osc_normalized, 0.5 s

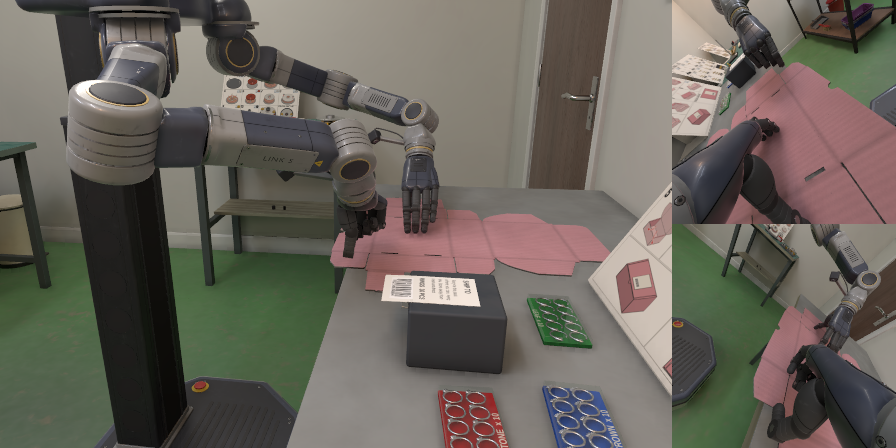R 404 -161 829, 1 9 -100, 4 100 9, 30, tips 16 16 107, 16 78 108, 6 43 75, -10 40 66, -21 39 60. L 499 82 805, 2 -1 -100, -1 100 -1, 96, tips 15 25 115, 21 -118 116, 5 -119 114, -12 -119 114, -28 -116 94. Base. Camera 509 -1001 1158, -15 94 -32, 99 16 -1

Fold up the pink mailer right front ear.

[0.000, 0.007, -0.128, 0.000, 0.000, 0.000, 0.38, 0.000, 0.000, 0.000, 0.000, 0.000, 0.000, 0.000, 0.000, 0.000, 0.000, 0.000, 0.000, 0.000, 0.000, 0.000, 0.002, 0.002, -0.002, 0.000, 0.000, 0.000, -1.00, 0.000, -0.007, 0.000, 0.000, 0.006, 0.001, 0.000, 0.000, 0.000, 0.000, 0.000, 0.000, 0.000, 0.000, 0.000, 0.000, 0.000, 0.000]
